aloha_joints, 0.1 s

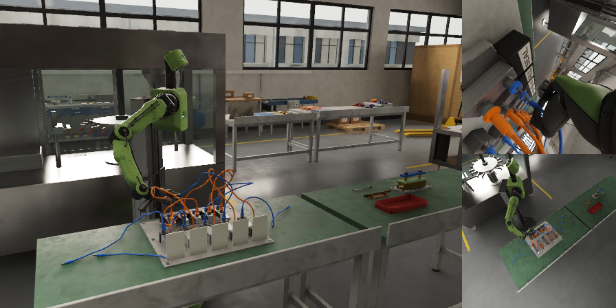R joints -50 65 74 62 -55, 284 -462 964, 97 8 -24, -14 96 -25, 0, tips 23 39 106, 18 57 109, 7 45 63, -10 43 56. Torso joints 855. Base. Camera 873 -2044 1629, -21 95 -24, 97 22 1
[-0.867, 1.129, 1.287, 1.076, -0.958, 0.00, 0.023, 0.039, 0.106, 0.018, 0.057, 0.109, 0.007, 0.045, 0.063, -0.010, 0.043, 0.056, 0.855, 0.000, 0.000, 0.000]

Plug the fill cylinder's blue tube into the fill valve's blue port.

[-0.861, 1.106, 1.293, 1.044, -0.958, 0.00, 0.025, 0.066, 0.083, 0.026, 0.028, 0.085, 0.007, 0.045, 0.063, -0.010, 0.043, 0.056, 0.855, 0.000, 0.000, 0.000]
